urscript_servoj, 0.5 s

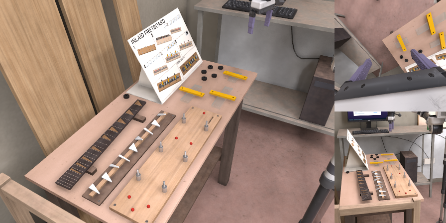R joints 71 108 -71 112 -66 99 -133, 649 -77 249, 0 0 -100, 0 100 0, 110. Torso joints 617. Base. Camera -15 1022 753, 60 -51 -62, -66 -75 -2
servoj([1.2323, 1.8843, -1.2469, 1.9589, -1.1529, 1.7353, -2.3274])
rq_move(0)
set_torso([0.617])
set_base([0.000, 0.000, 0.0000])

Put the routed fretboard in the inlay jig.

set_base([0.020, 0.069, 0.1407])
